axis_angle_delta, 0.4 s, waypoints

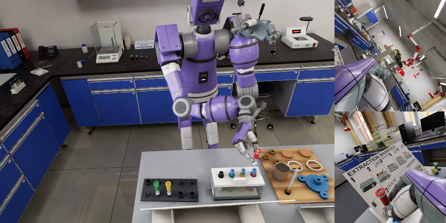R 590 9 1045, 79 21 -58, 26 -97 0, 4, tips 16 33 124, 17 59 125, 6 45 63, -10 43 56. L 456 4 1468, 68 -73 7, -73 -68 -4, 96, tips 15 12 123, 21 -106 124, 4 -106 125, -13 -107 122. Base. Camera 1079 -380 1670, -81 13 -58, 20 98 -7

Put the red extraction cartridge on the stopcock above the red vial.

right position: 0.1 0.5 -1.6; rotation: 0.69 0.49 0.53 0.2; gripper: 0.0; thumb: 0.2 1.4 -0.4; index: 0.2 -1.4 -0.5; middle: 0.0 -0.1 0.0; ring: 0.0 0.0 0.0
left position: 0.0 0.0 0.0; rotation: 0.40 0.31 -0.86 0.1
base: 0.0 0.0 0.0
